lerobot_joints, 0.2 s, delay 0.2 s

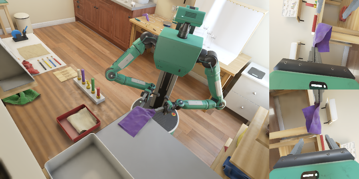R joints 46 30 -122 122 -57 -115 17, 396 -116 769, 100 -5 -1, 0 -1 100, 79. L joints 5 35 -53 121 -50 -15 -16, 457 9 809, 71 -70 0, 0 1 -100, 2. Torso joints 576. Base. Camera 1306 21 1727, -72 -17 -67, -35 92 14
{"right_j1.pos": 45.8, "right_j2.pos": 29.9, "right_j3.pos": -121.7, "right_j4.pos": 121.9, "right_j5.pos": -56.6, "right_j6.pos": -115.2, "right_j7.pos": 16.7, "right_grip.pos": 72, "left_j1.pos": 4.6, "left_j2.pos": 35.3, "left_j3.pos": -52.7, "left_j4.pos": 121.0, "left_j5.pos": -50.2, "left_j6.pos": -14.7, "left_j7.pos": -16.2, "left_grip.pos": 2, "t1.pos": 576.4, "forward.pos": 0.0, "left.pos": 0.0, "turn_left.pos": 0.0}

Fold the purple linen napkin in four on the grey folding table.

{"right_j1.pos": 45.8, "right_j2.pos": 29.9, "right_j3.pos": -121.7, "right_j4.pos": 121.9, "right_j5.pos": -56.6, "right_j6.pos": -115.2, "right_j7.pos": 16.7, "right_grip.pos": 72, "left_j1.pos": 3.8, "left_j2.pos": 35.3, "left_j3.pos": -52.1, "left_j4.pos": 121.0, "left_j5.pos": -50.8, "left_j6.pos": -13.7, "left_j7.pos": -16.0, "left_grip.pos": 0, "t1.pos": 576.4, "forward.pos": 0.0, "left.pos": 0.1, "turn_left.pos": 0.0}
